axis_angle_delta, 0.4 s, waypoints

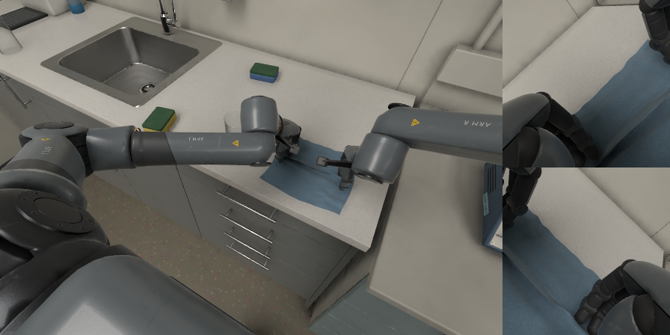R 569 28 16, 0 0 -100, 98 20 0, 23, tips 16 24 124, 25 64 125, 6 62 124, -13 40 67. L 569 194 17, 0 0 -100, -99 12 0, 18, tips 16 -26 124, 25 -60 125, 6 -62 124, -13 -40 67. Camera 112 37 555, 54 31 -78, 50 -87 0

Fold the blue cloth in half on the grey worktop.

right position: 0.2 -0.1 -0.5; rotation: -0.79 -0.43 -0.43 0.3; gripper: 0.6; thumb: 0.0 1.1 0.0; index: 0.0 -0.8 0.0; middle: 0.0 -0.6 0.0; ring: 0.0 0.0 0.0
left position: 0.1 0.1 -0.6; rotation: 0.29 -0.17 0.94 0.2; gripper: 0.1; thumb: 0.1 -0.9 -0.1; index: -0.1 1.0 -0.1; middle: 0.0 0.8 0.0; ring: 0.0 0.0 0.0
